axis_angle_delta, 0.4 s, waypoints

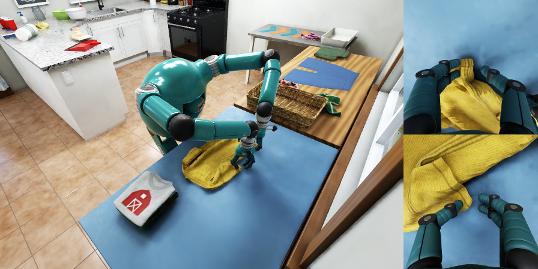R 523 -60 802, -2 -4 -100, 54 84 -5, 27, tips 0 -23 145, 12 21 146, -12 21 146. L 504 112 807, -1 3 -100, 64 -77 -3, 36, tips 0 27 145, 12 -26 147, -12 -26 147. Base. Camera 822 -640 1574, -52 54 -66, 73 68 -3

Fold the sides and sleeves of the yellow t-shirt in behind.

right position: 0.0 0.0 -0.6; rotation: 0.07 -1.00 0.00 0.1; gripper: 2.6; thumb: 0.0 0.0 0.0; index: 0.0 0.0 0.0; middle: 0.0 0.0 0.0
left position: 0.1 -0.2 -0.7; rotation: -0.38 -0.92 0.10 0.1; gripper: 3.7; thumb: 0.0 0.0 0.0; index: 0.0 -0.1 0.0; middle: 0.0 0.0 0.0
base: 0.0 0.0 0.0
